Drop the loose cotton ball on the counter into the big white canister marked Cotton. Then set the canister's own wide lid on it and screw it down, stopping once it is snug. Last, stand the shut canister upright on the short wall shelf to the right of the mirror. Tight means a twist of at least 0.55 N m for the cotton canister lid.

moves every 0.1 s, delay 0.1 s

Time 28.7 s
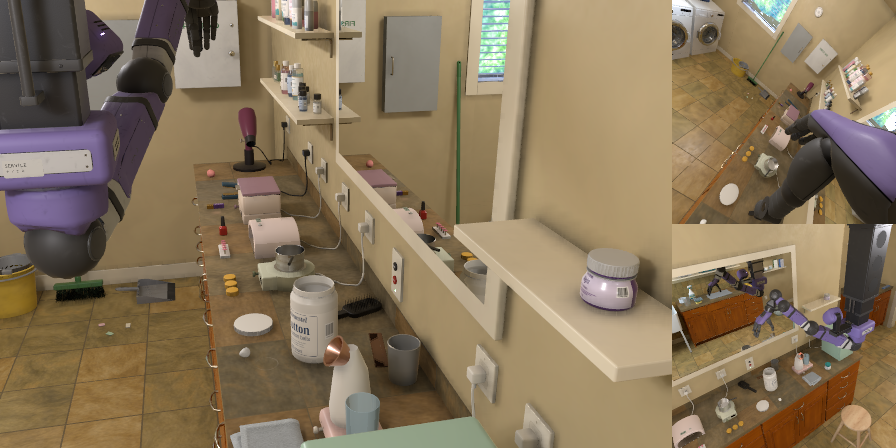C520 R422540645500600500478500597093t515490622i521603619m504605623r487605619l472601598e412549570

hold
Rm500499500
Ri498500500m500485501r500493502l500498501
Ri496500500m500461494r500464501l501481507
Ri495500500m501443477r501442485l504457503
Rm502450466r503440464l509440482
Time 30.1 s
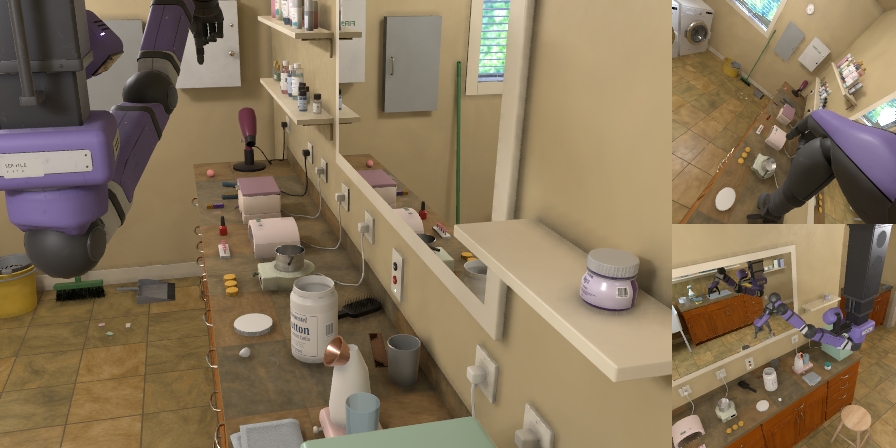C520 R425548651497600505486495599049t515501622i515594621m506536587r491532578l482532571e414562576

R515552519507513506500t500511500i500490502
R515556513508514506500t500510500i500489501
R514558505509514507500t500507500i500488501
R511559497509514507500t500505500i500495500
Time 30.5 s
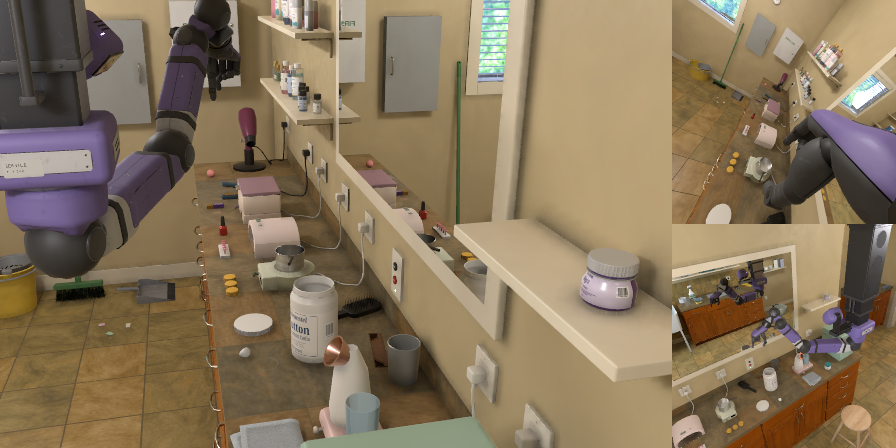C520 R431572658490598518508483598031t515513622i515581623m506536587r491532578l482532571e418595582

R509559488509513507500t500504500i500496500
R507557479509513508500t500499500i500499500
R505554471509512508500t501507499i501486499m500499498r500499498l501500499
R502551464509511508500t500499500i500499500m499500500r500499500l501500500
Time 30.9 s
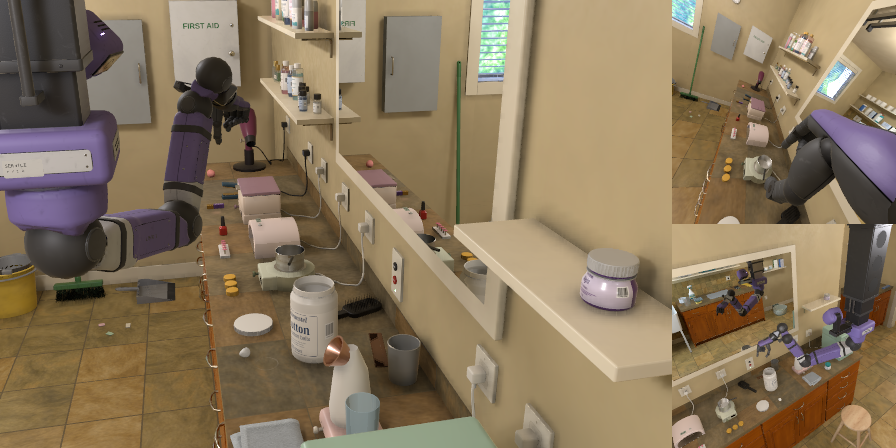C520 R434597650485593534529472591024t515516622i516575623m506536587r491532578l482532570e419631575

R500546460509511508500t500507499i500493500m500500499r500500499
R499542457509511508500t499499500i499506500m500501501r499500500
R500541463508511509500
R503543475505512509500l500501501
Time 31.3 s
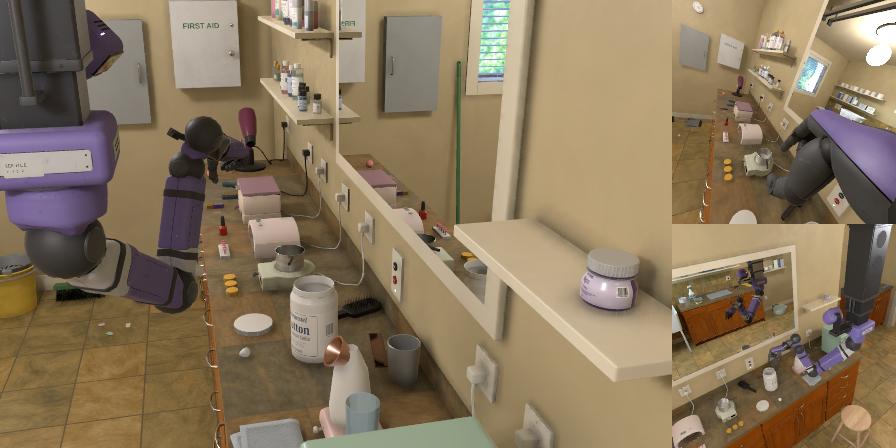C520 R434616633480585549548465580022t515519622i515575623m506536587r491531578l482532570e417659559

R507548490503513510500
R510553502502513510500
R512558508501514510500r501500500l501500500
R512560507501514510500
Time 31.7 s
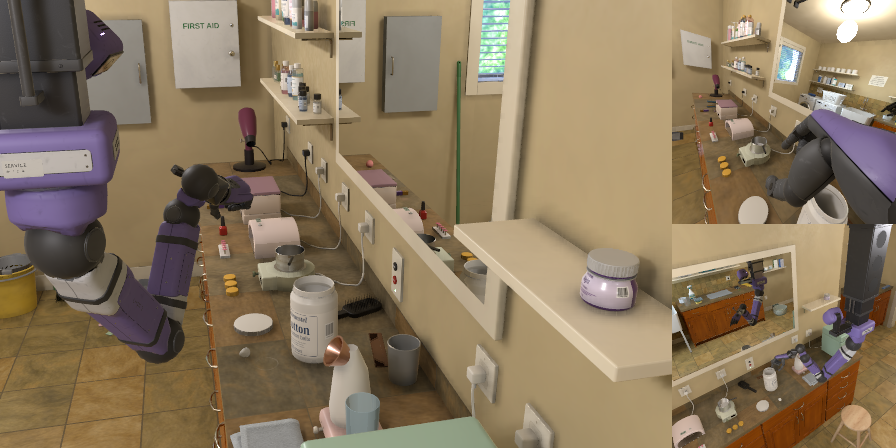C520 R438638633478580556568471567024t515518622i515577623m506537587r491531578l481532571e412674542

R511561502502514509500
R510561498503513508500
R509561493503513507500
R508561488503512506500
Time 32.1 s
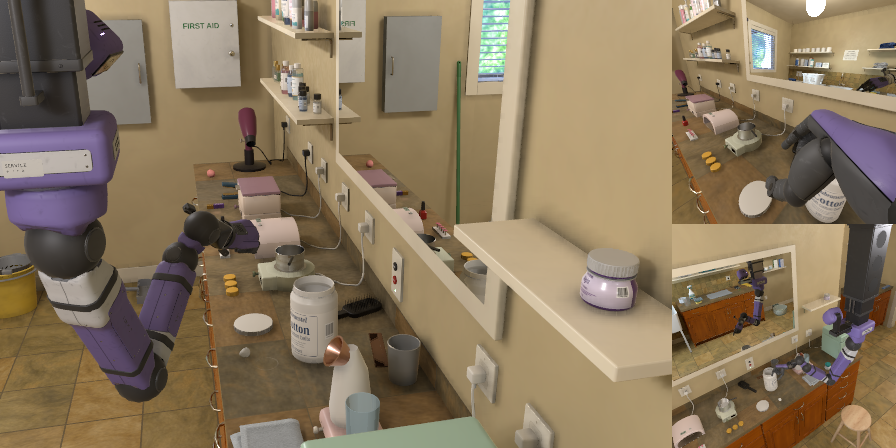C520 R442664632480575563583479551024t515518622i515577623m506537587r492532579l482532570e407684524

R505560484503512506500
R504559480503511506500
R501557477504510505500
R500556473504510505500
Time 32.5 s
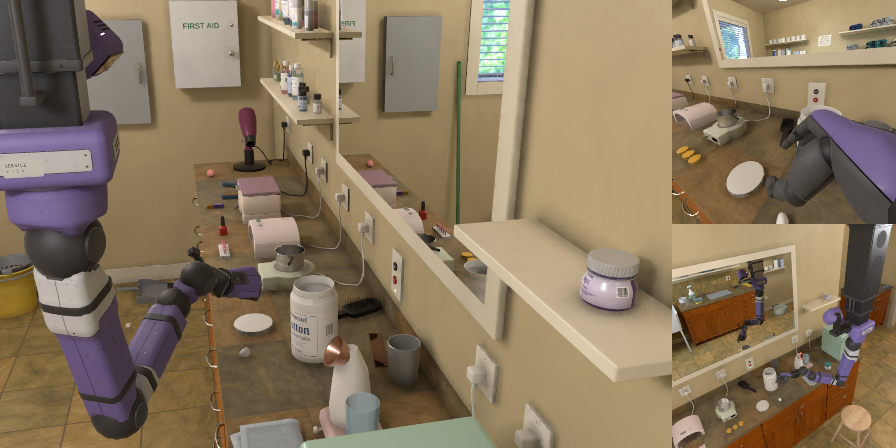C520 R444689624485571569592484536024t515518622i515577623m506537587r492532579l482532570e401689505

R499552471504509505500
R498547470504507504500
R498538474504506503500
R498526480503504502500
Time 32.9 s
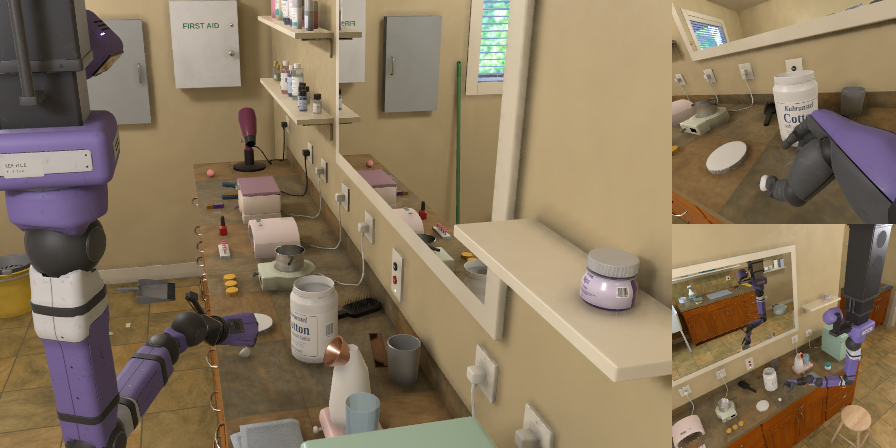C520 R444709612489565575596489524024t515518622i515577623m506537587r492532579l482532570e397690488

R499514490501502501500
R500506496
R500501500
hold
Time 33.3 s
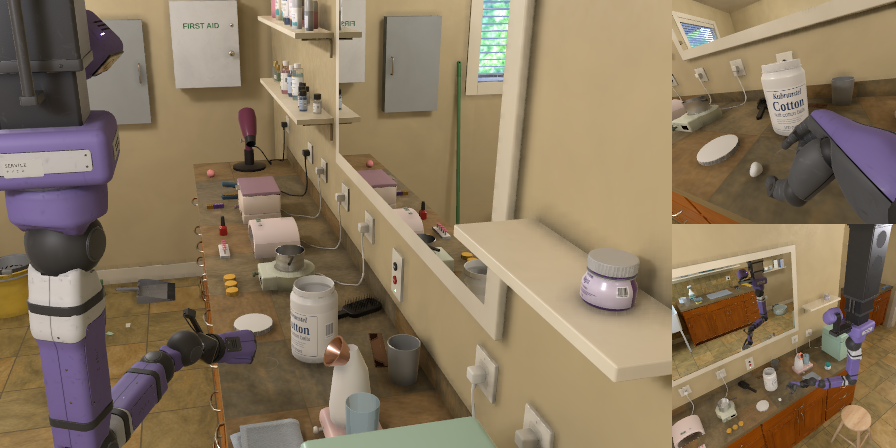C520 R443713609489565576597489523024t515518622i515577623m506537587r492532579l482532570e397690485

hold
R500507509
R501515518
R502519525
R502522526
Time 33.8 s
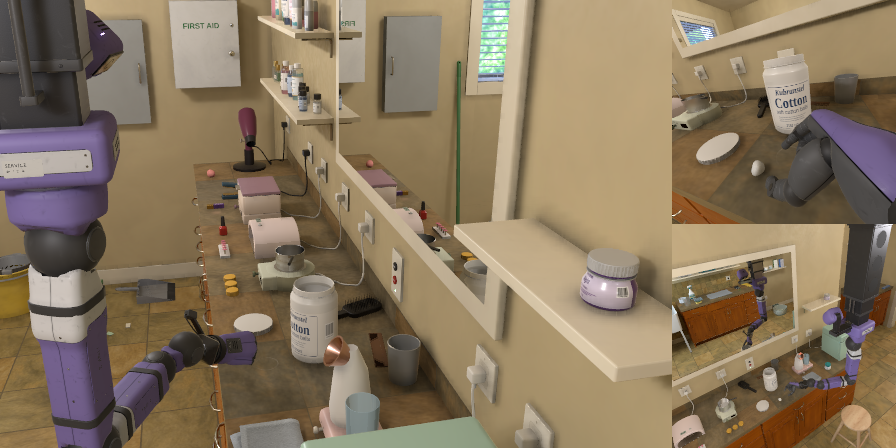C520 R444717614489565576597489523024t515518622i515577623m506537587r492532579l482532570e398690491

R501523525
R500521522
R500517517
R499513513
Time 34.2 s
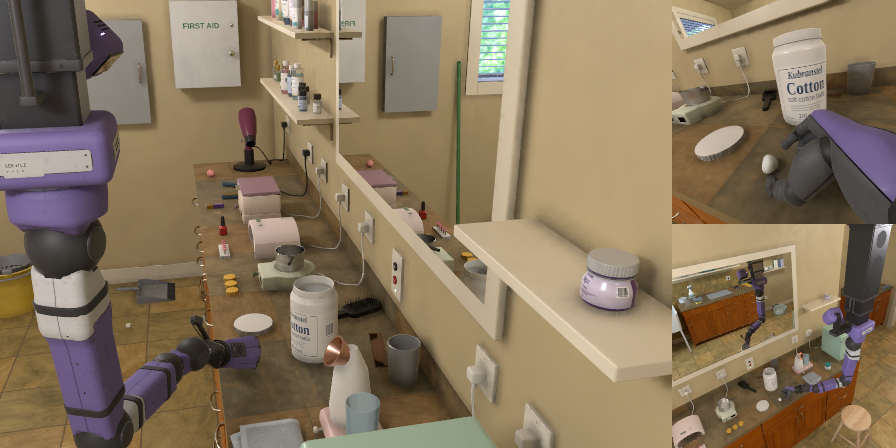C520 R444727625489565576597489523024t515518622i515577623m506537587r492532579l482532570e400690501

R499510508
R499508504t499500500
hold
R499505500t496503500i500495500
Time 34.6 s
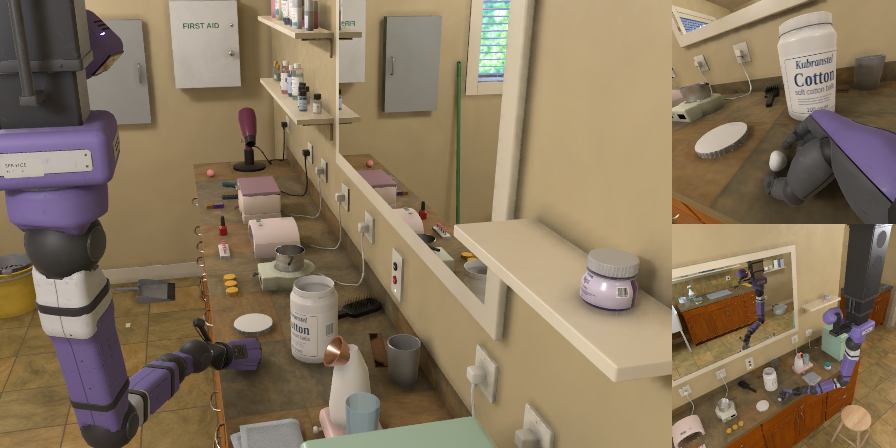C520 R444729628489564576597489523023t519519621i515577623m506537587r492532579l482532570e400690503

R499505500500500500500
hold
Rt496503500i500497500
Ri500497500
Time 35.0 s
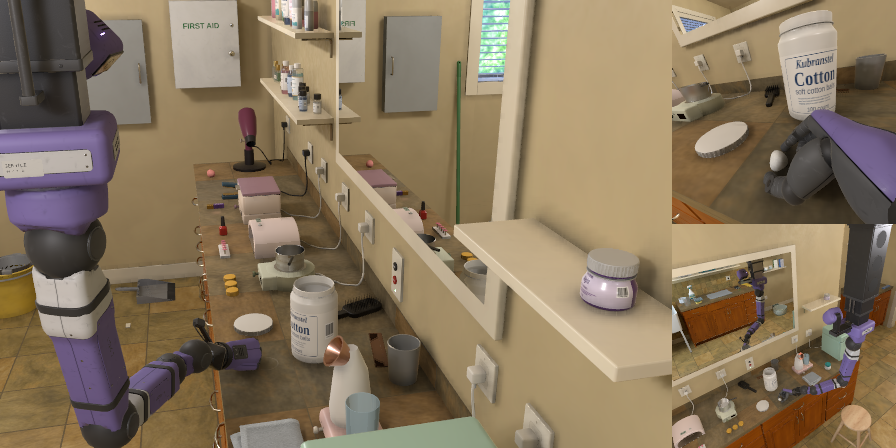C520 R444729628489564576597489523019t519520621i515572623m506537587r492532579l482532570e400690503

Ri500497500
Rt496503500i500497500
Rt495504500i500497500
Ri500497500
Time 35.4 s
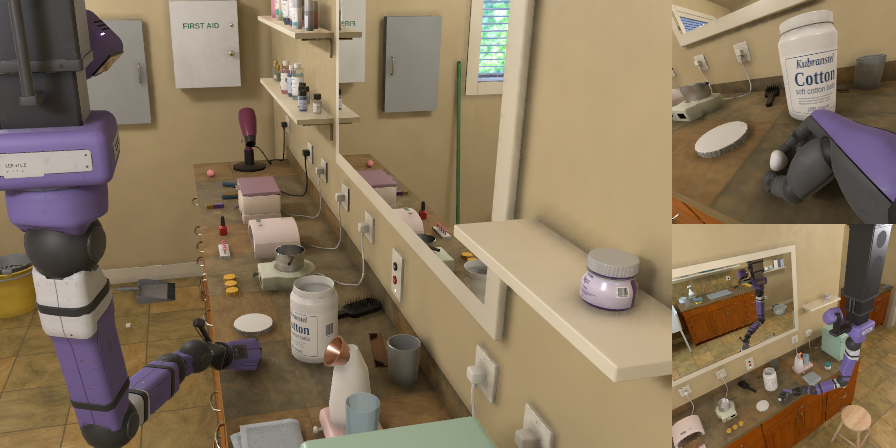C520 R444729628489564576597489523016t520521622i515568623m506537587r492532579l482532570e400690503

Rt495504500i500496499
Rt495504500i500495499
Rt495505500i500497500
Ri500501500
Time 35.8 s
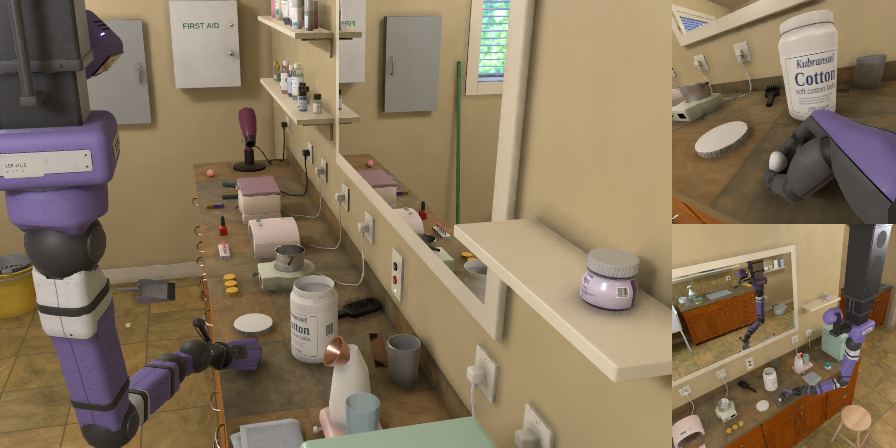C520 R444729628489564576597489523012t520523622i516564622m506537587r492532579l482532570e400690504

Rt496503499i500502500m500499499r500500499
Rt496506498i501499499m500498496r500499496l501499497
Rt496509498i501495499l501499496
Rm500498496r500499496
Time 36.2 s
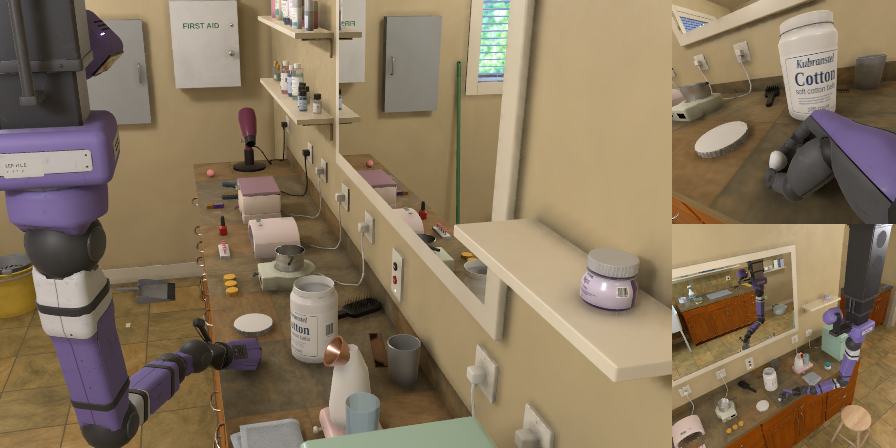C520 R444729628490565576597489523009t519526621i516565622m506535585r492531577l483532569e400690504

Rt496506499m500498496r500499496l501499496
R499503499i500495499m500498496r500499496
R499501499m500499496r500499496l500500497
R499496499t497504499m500499497r500499496l500500498
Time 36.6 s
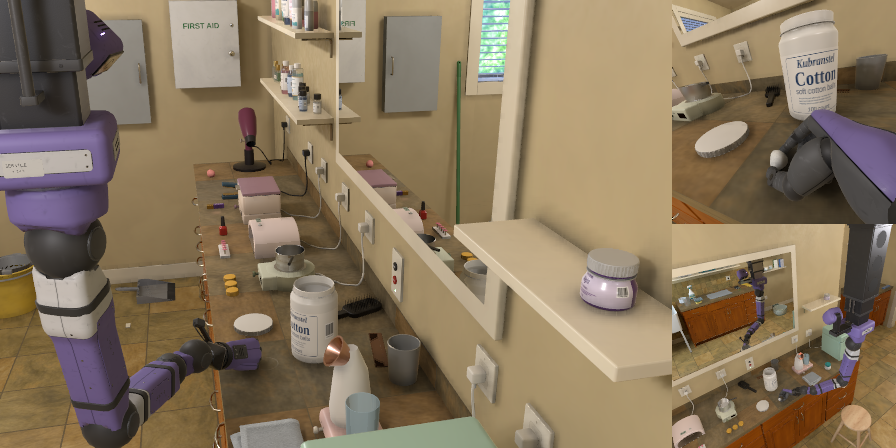C520 R444729628489564576597489523006t519528621i515565622m506533580r492530573l484531564e400690504

R500490498m500500497r500499496l500500498
R500485499t500503500i500496500
R500482500t501503500i500497500r499500498l500500501
R500485500m500500501r499501499
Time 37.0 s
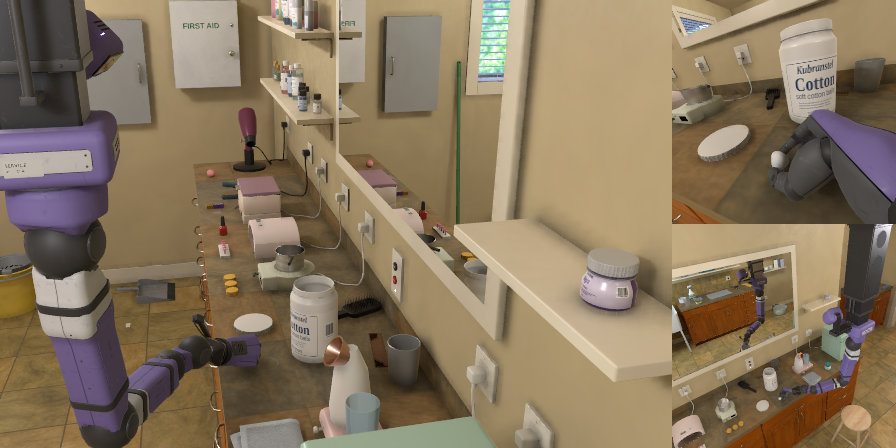C520 R444725628489564576597490523006t516528622i515564622m506533577r492529569l483531561e400690503

Rt501504499i500496499
Rt501505499i500495499r500501500l501501502
R500500500
hold
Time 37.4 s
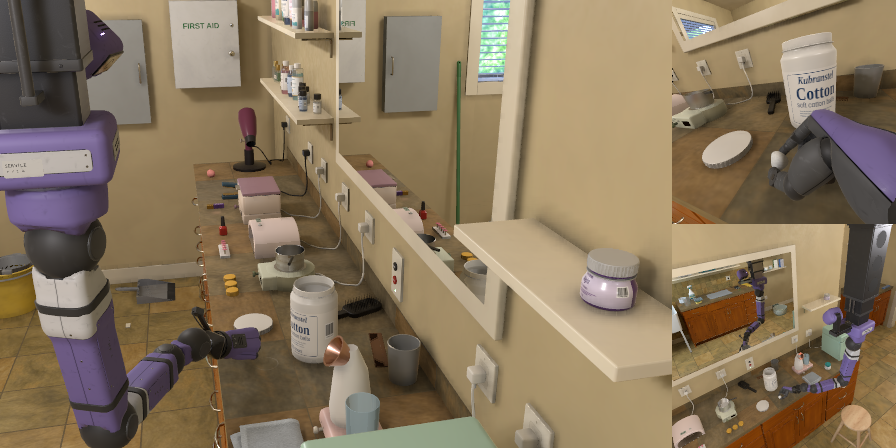C520 R444722628489564576597489523005t517528622i516564622m506533578r492530570l483531562e400690503

R500499500
R500494500e500494500
R500488500e500487500
R500482500e500481500
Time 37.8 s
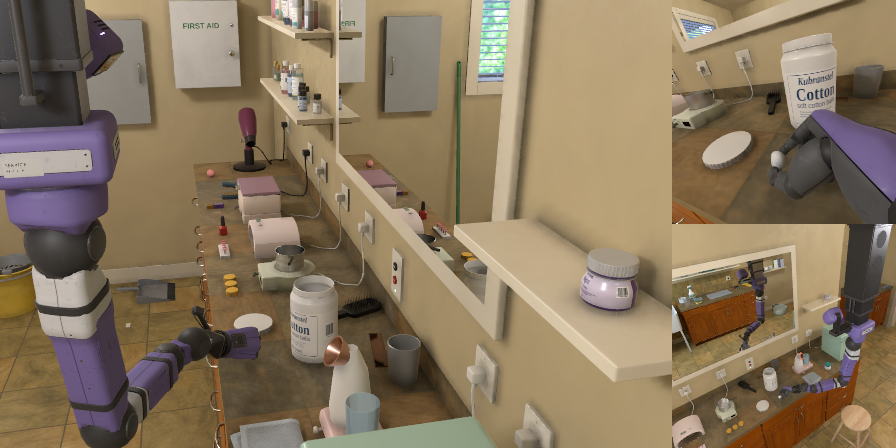C520 R444720628489564576597489523004t517529622i516564622m506533578r492530571l483531563e400687503

R500478500e500479500
R500473500e500479500
R500475500e500480500
R500479500e500480500
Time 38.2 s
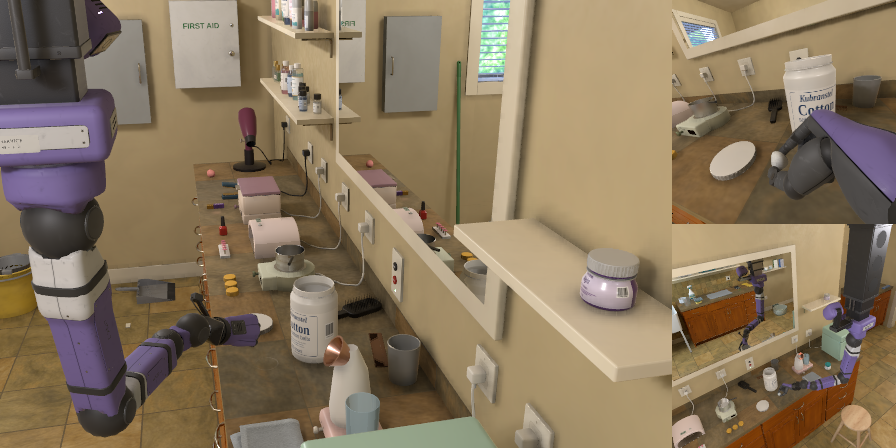C520 R444709628489564576597489523004t517529622i516564622m506533578r492530571l483531563e400678503

R500481500e500480500
R500481500e500480500
R500481500e500480500
R500480500e500480500
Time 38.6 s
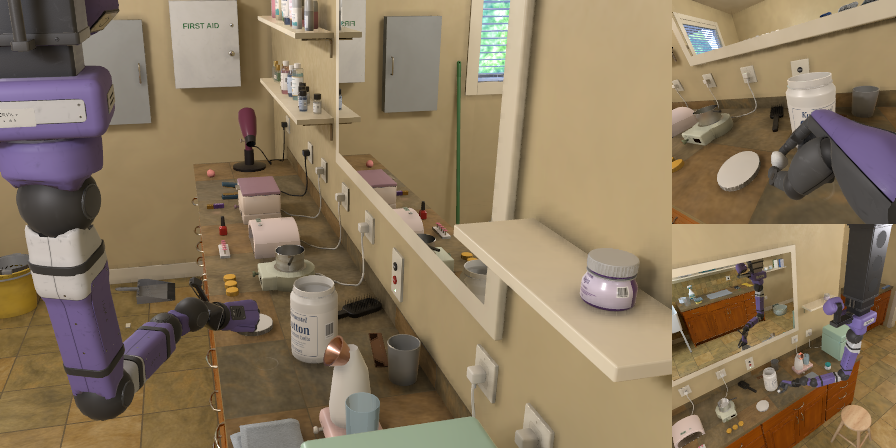C520 R444701628489564576597489523004t517529622i516563622m506533578r492530571l483531563e400669503

R500481500e500480500
R500480500e500480500
R500480500e500480500
R500480500e500480500
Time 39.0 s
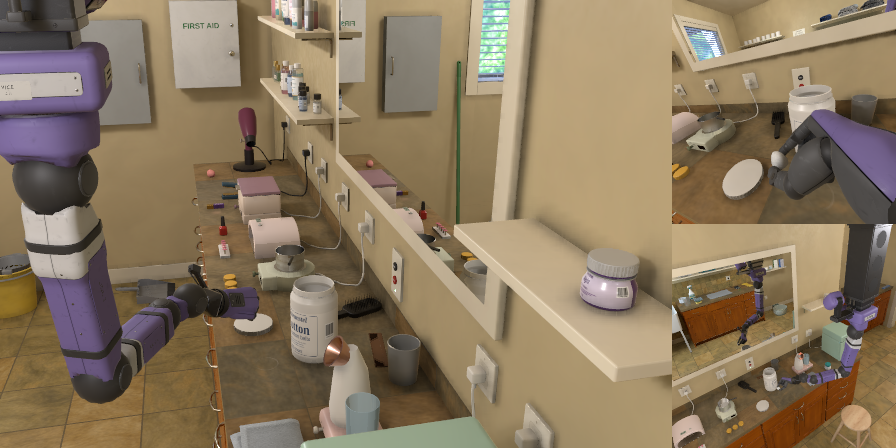C520 R444692628489564576597489523004t517529622i516563622m506533578r492530571l483531563e400661503

R500481500e500480500
R500481500e500480500
R500483500e500480500
R500487500e500480500
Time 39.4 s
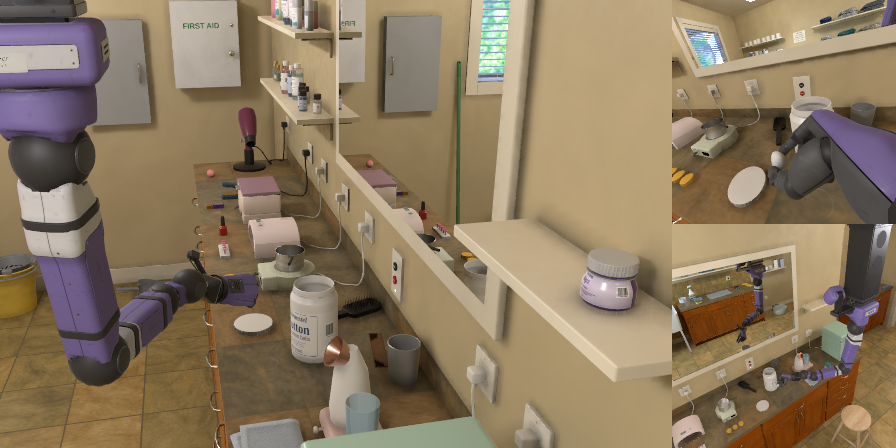C520 R444684628489564576597489523004t517529622i516563622m506533578r492530571l483531563e400652503

R500493500e500488500
hold
hold
hold
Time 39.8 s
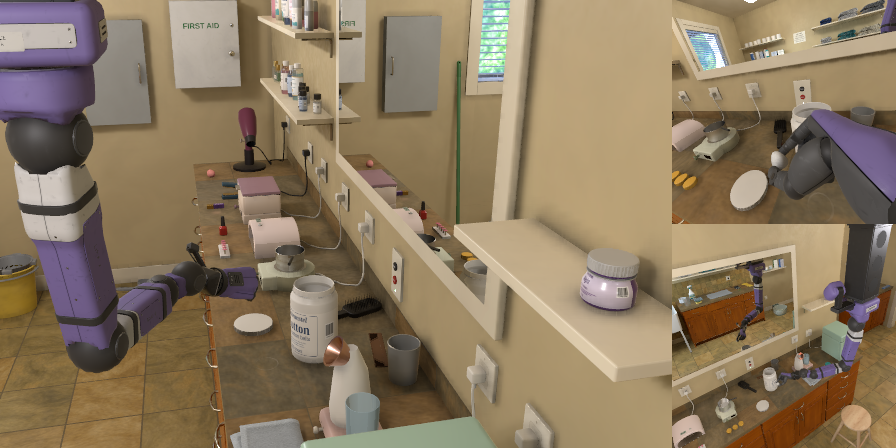C520 R444681628489564576597489523004t517529622i516563622m506533578r492530571l483531563e400649503

hold
R501498500500501500500
R510492501500504500500
R522486503501508500500
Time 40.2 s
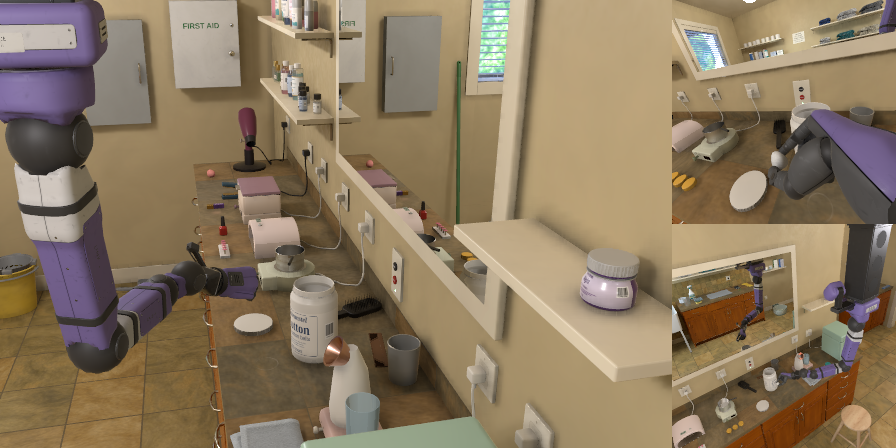C520 R445680628491564576597489520004t517529622i516563622m506533578r492530571l483531563e400649504

R536484504501514500500
R545487504501517500500
R549490505501517500500
R548495505501516499500
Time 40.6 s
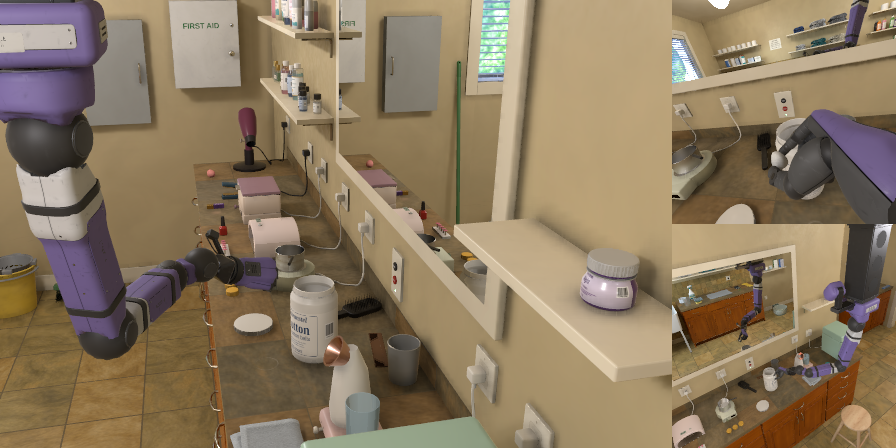C520 R464674630508563577599490498004t517529622i516563622m506533578r492530571l483531563e403647514

R543499505501512499500
R538503503500508500500
R534505502500505500500
R528505503500504500500
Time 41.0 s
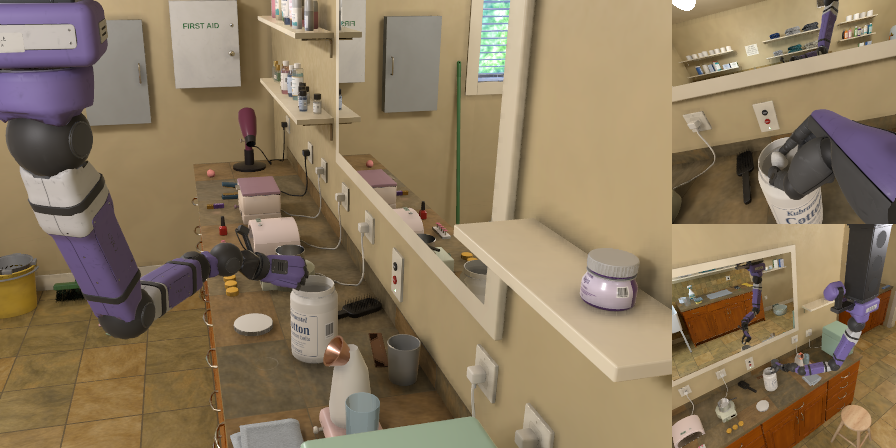C520 R482675632519562576598489485004t517529622i516563622m506533578r492530571l483531563e408643524

R520505502
R513503501500501500500
R506502500
hold
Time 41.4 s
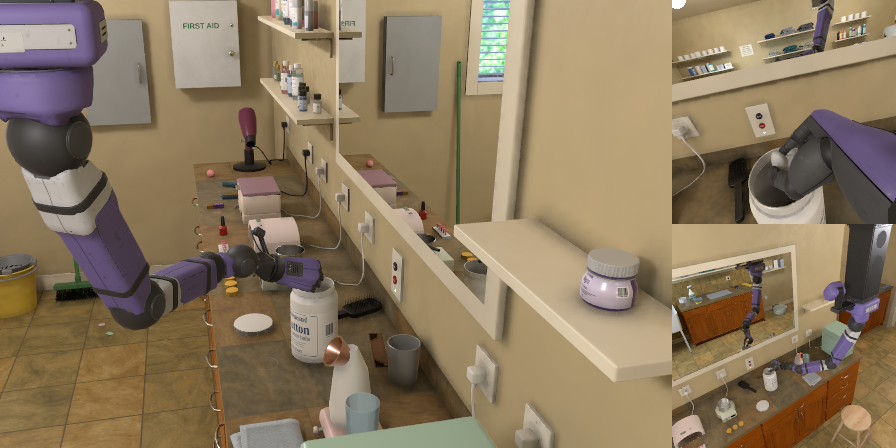C520 R488677632520562576598489482004t517529622i516563622m506533578r492530571l483531563e411642527

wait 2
Rt500502500i500498500
Rt500499500i500501500r500500499l500500499
Rt500498500i500501500r500500499l500500499
Rt500497500i500502500r500500501l500500501
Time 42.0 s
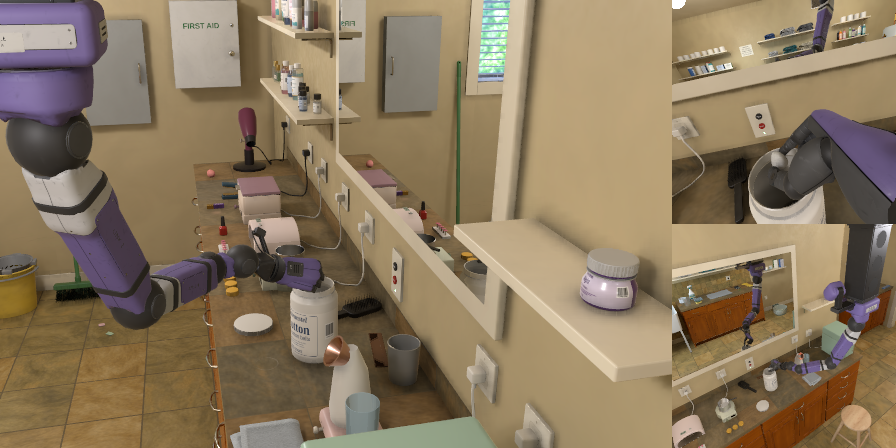C520 R488677632520562576598489482006t517528622i515564623m506533578r492530570l483531562e411642527

Rt500496500i500504500r500500501l500500501
Rt500495500i500506500m500501502r500500502l500500502
Rt499495500i500507500m500501504r500501503l500500502
Rm500502507l500500502
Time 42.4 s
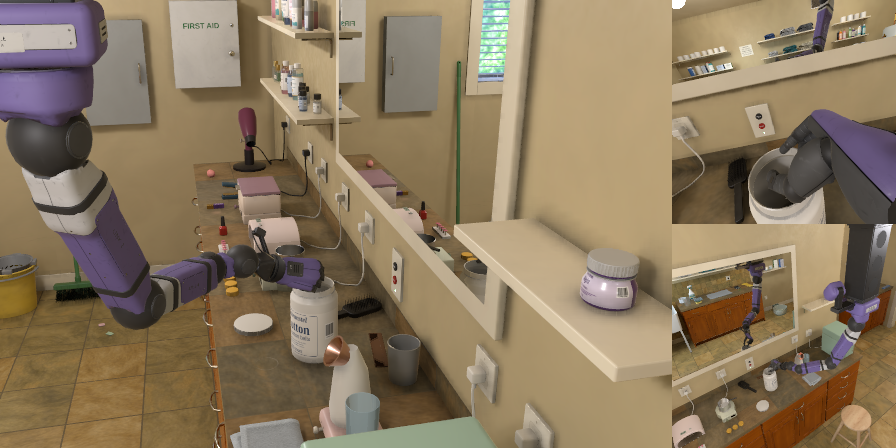C520 R488677632520562576598489482014t517523622i516570623m506534580r492530573l482531564e411642527

Rt499498500i500504500m500501505r499501504l500501506
Rt499499500m500501503r499500504l500501506
Ri499501500m500501502r500500502l500501502
Rr500500501l500501502
hold
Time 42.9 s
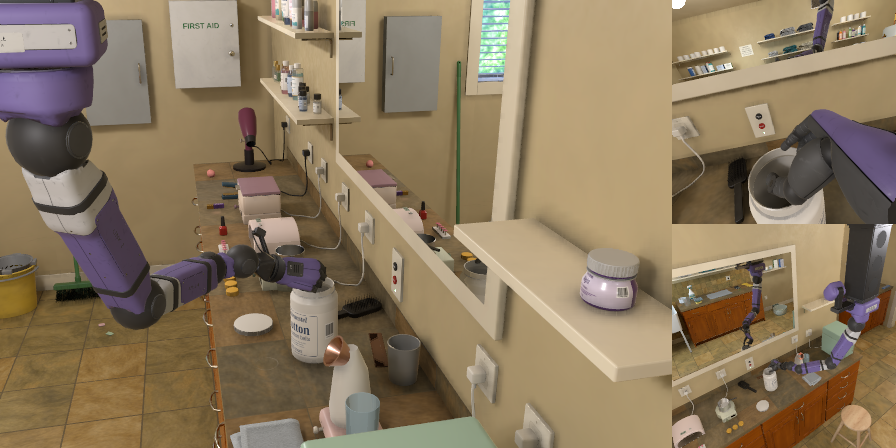C520 R488677632520562576598489482019t516521622i515574623m507536586r491531578l482532569e411642527

Rm500501501
hold
R498498493t499491500i500509500l500500501
R494494479499499498500t499482500i500517499
R488495467498495495500t500477500i501523497
R482498463498491492500t500478500i501521496
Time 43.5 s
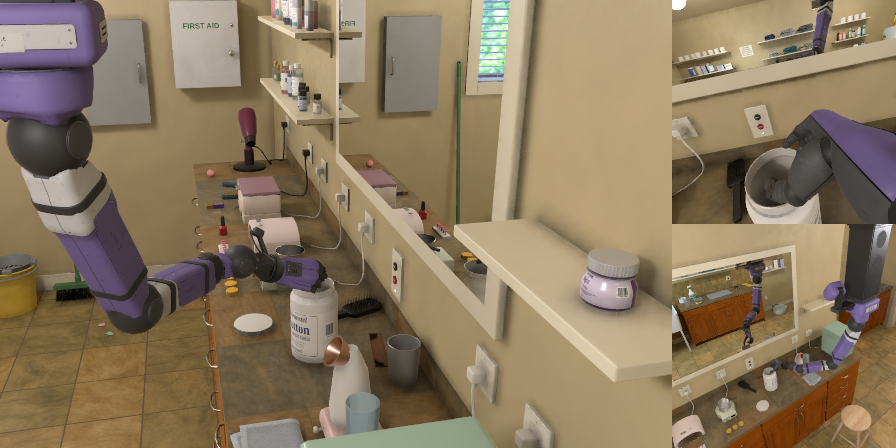C520 R486675626521562575598487484038t515508622i515587622m507537587r491531578l482532570e408645518

R477501463497487488500
R471503465497483484500
R467505469496482484500
R465507473495482485500
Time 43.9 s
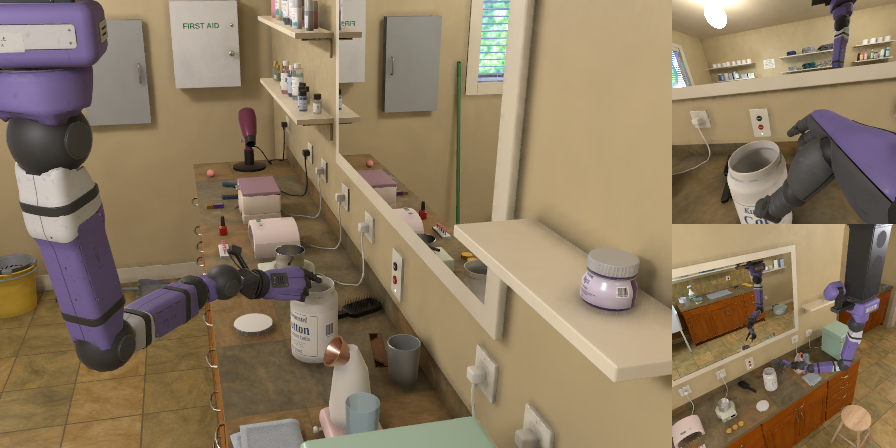C520 R475676611517563576595468506064t515491622i516603619m507537587r491531578l482532570e400650495

R468510483493482487500
R475518495489483490500
R482523508485484493500
R487527514481485495500
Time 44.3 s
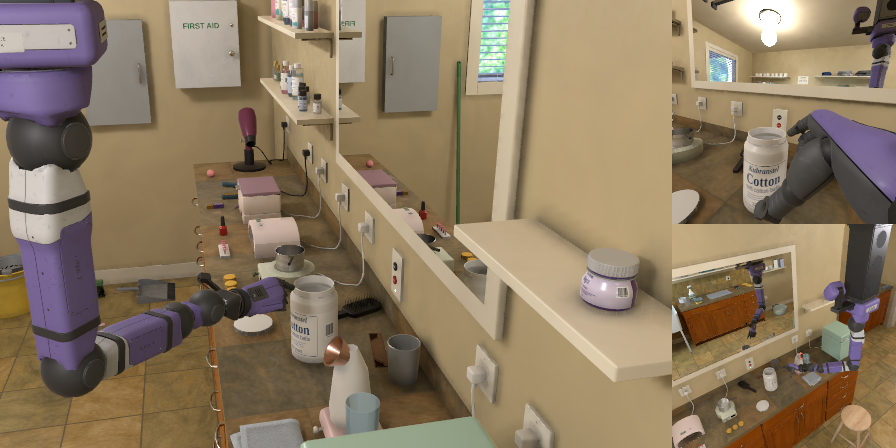C520 R463682605510571570583455534064t515490622i516603619m507537587r491531578l482532570e396650487

R490528516480485495500
R491527515480484495500
R491526511481484495500
R492524509482483495500
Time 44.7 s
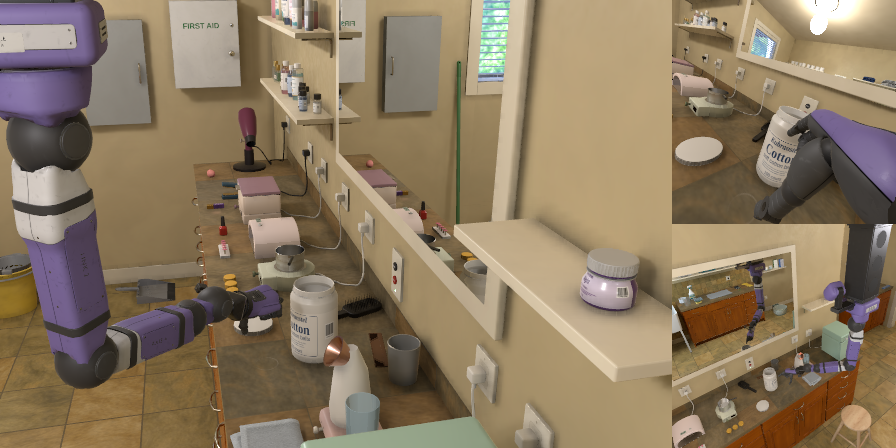C520 R458694611502588547568464564064t515490622i516603619m507537587r491531578l482532570e400650496

R492522507482482495500
R493520505482482494500
R493518502483483494500
R495515501485483495500
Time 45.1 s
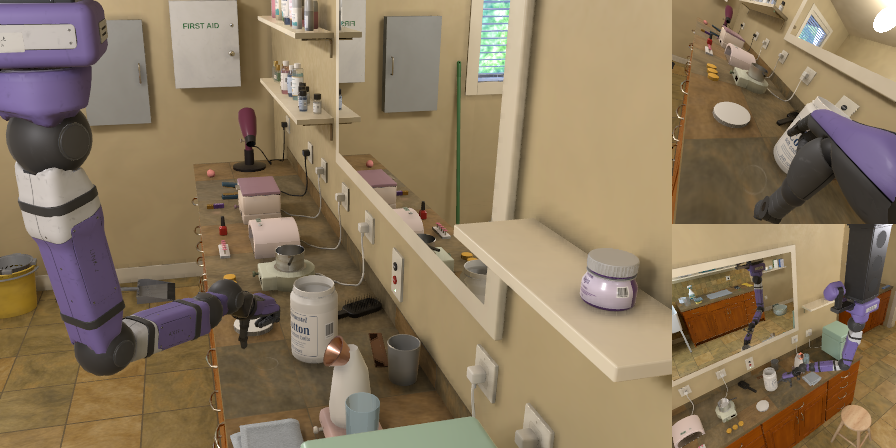C520 R454704612501597523545479587064t515490622i516603619m507537587r491531578l482532570e405649504

R497511500488486496500
R498507499492490497500
R498504499496494499500
R500501500
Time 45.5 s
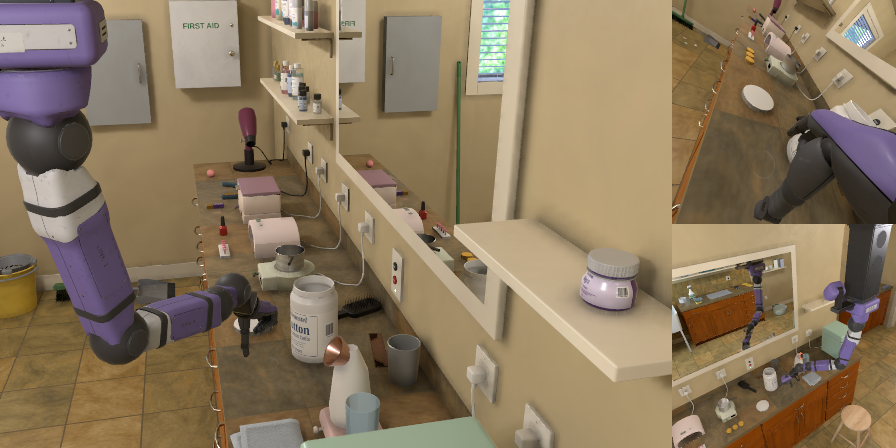C520 R453709611504600508527492596064t515490622i516603619m507537587r491531578l482532570e408648508

hold
R499500500499500500500
R500500500
R500500500500500500500
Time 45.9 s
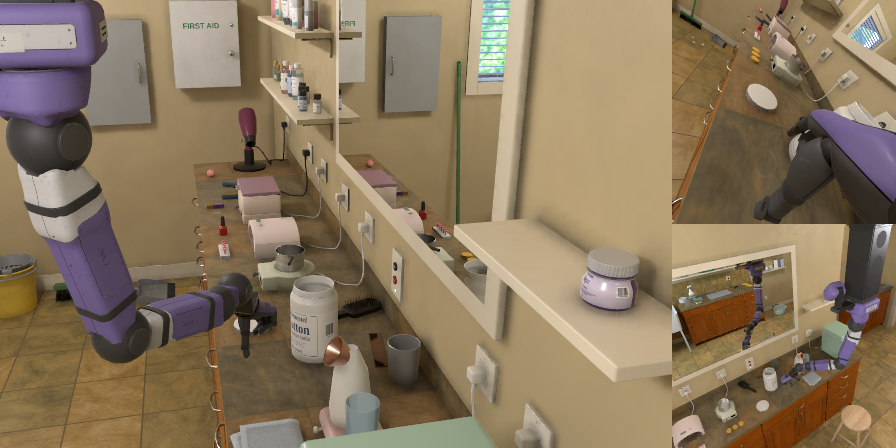C520 R453709612504600507526493596064t515490622i516603619m507537587r491531578l482532570e409648508

B503500500
B513500500
B527500500
B540500500
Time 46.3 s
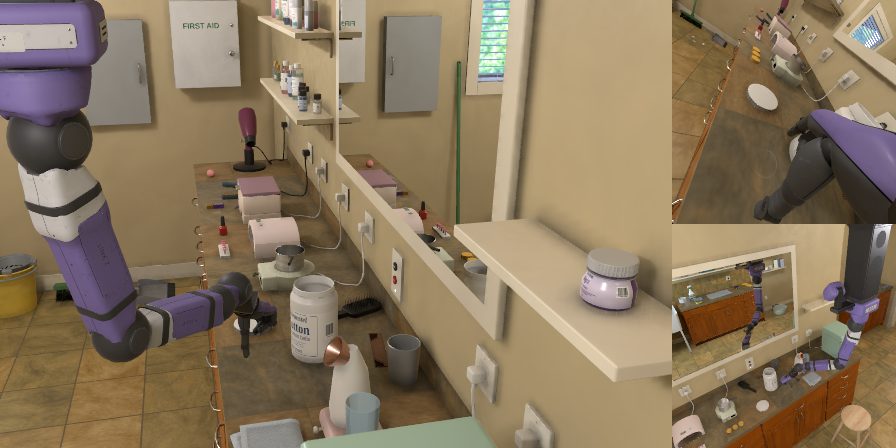C520 R452709615504600507526492596064t515490622i516603619m507537587r491531578l482532570e407648514

B550500500
B557500500
B562500500
B562500500
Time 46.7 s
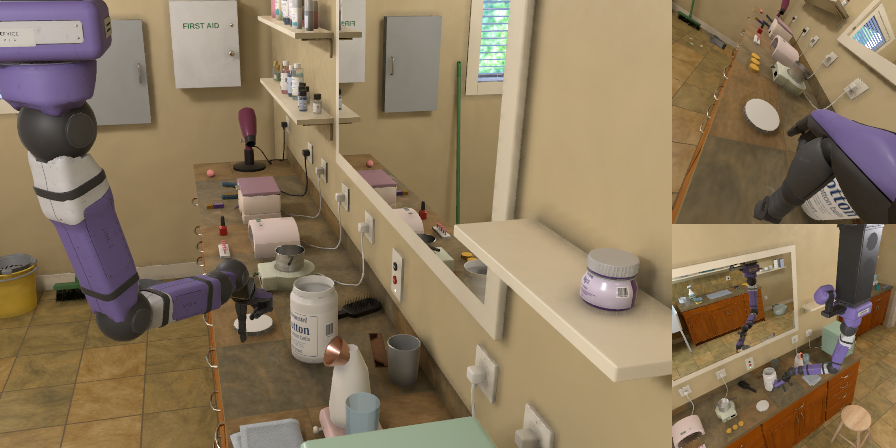C520 R447709636504600507526492596064t515490622i516603619m507537587r491531578l482532570e402648537

B559500501
B552500501
R500500500 B542500500
B530500500
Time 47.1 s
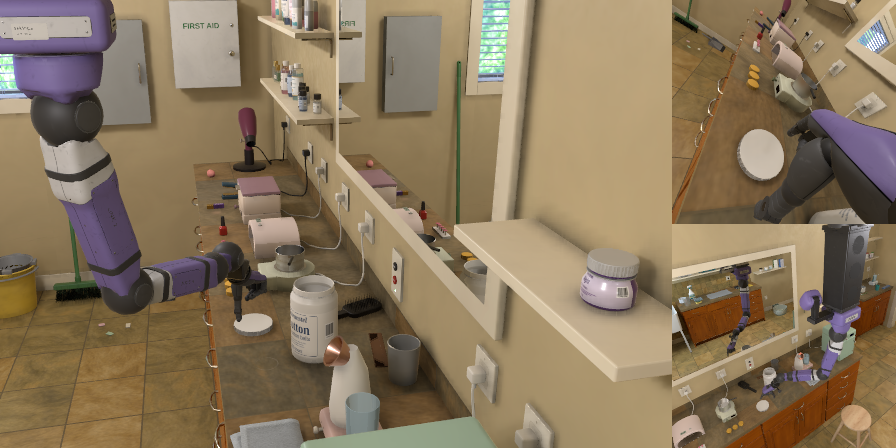C520 R441709661504600507526492596064t515490622i516603619m507537587r491531578l482532570e397648559

B517500500
hold
hold
hold
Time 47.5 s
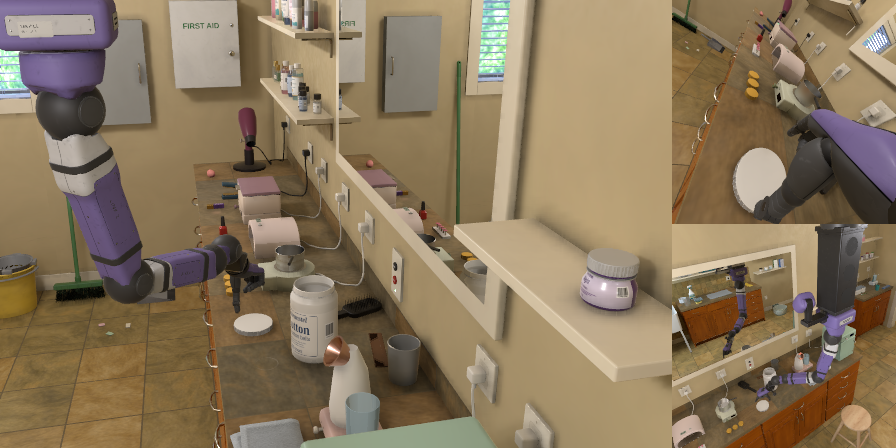C520 R440709667504600507526492596064t515490622i516603619m507537587r491531578l482532570e396648563

hold
hold
hold
Rt500497500i500504499m499502504r500500501
Rt500488497i502513493m498519519r499504507l500501505
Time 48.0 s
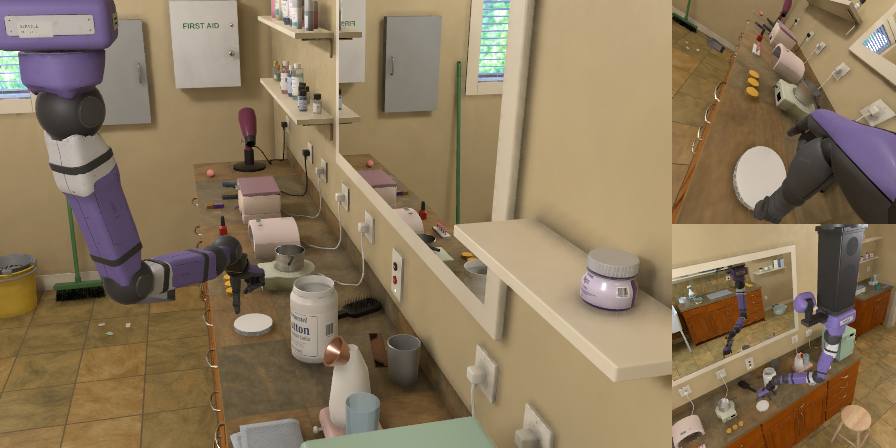C520 R440709667504600507526492596066t515490622i516604618m506537588r491531579l482532570e396648563

Rt500480491i504519489m497554528r495537534l495517525
Rt499479486i505523482m498582514r494574533l489554531
Rt500484486i504514487m500569499r496586512l487583505
Rt500491491i502508491r500560492l492568486
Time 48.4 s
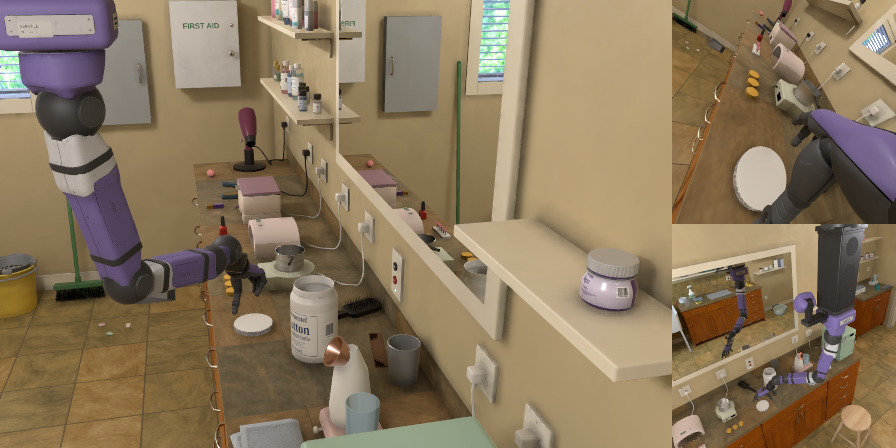C520 R440709667504600507526492596093t515469612i521629602m504614612r485599615l471584603e396648563

Ri501502497m500518491r503527489l497536479
Rt500498498r502514491l500511488
R500501500t500502500i500493505m500498502r501501501l503497503
R502508501499500501500t500509506i500487511m500488510r500496504l503496505
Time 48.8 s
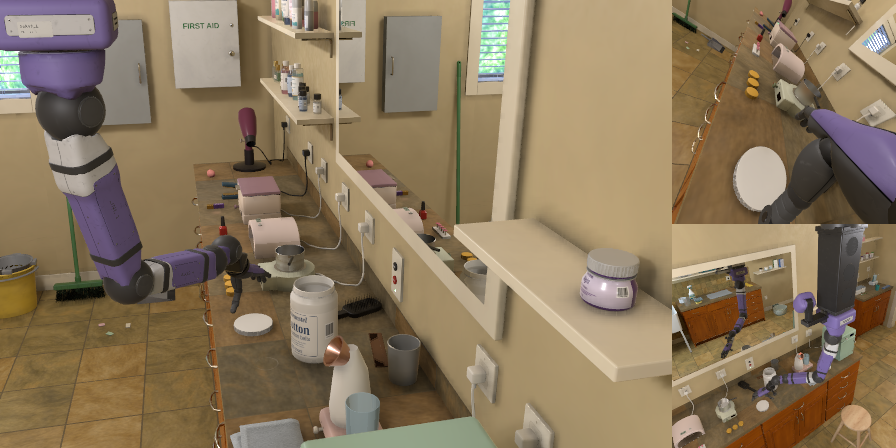C520 R440709667504600507526492596093t515463606i521629601m504630605r488629602l469619583e396648563

R503516503497500501500t500511509i500488510
R505522504496500502500i500494505m500496504r500494505l501498502
R505526504496500502500t500502502i500498502m500498502r500495504
R506526503496500502500t500503502
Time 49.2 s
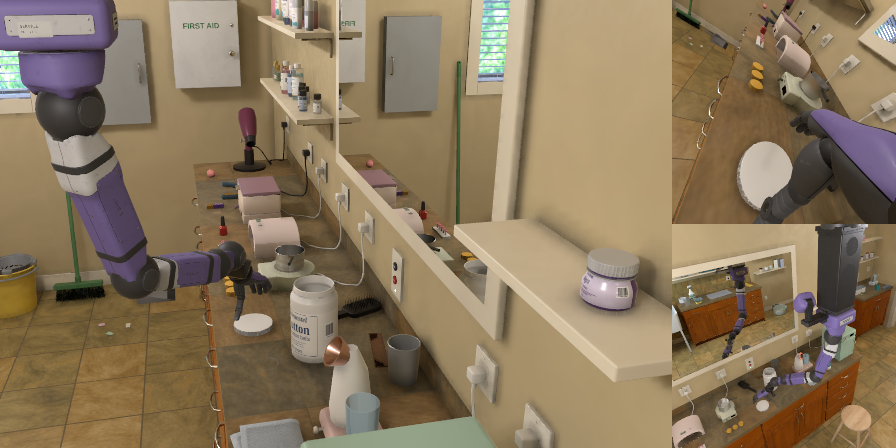C520 R442718668501600502526498597093t515473614i521618610m504620613r488621610l471615588e399646569

R504525503496500501500t500504502i500497501
R503521502t500499500i500499500
R501516501499500500500t500501500
R501511500
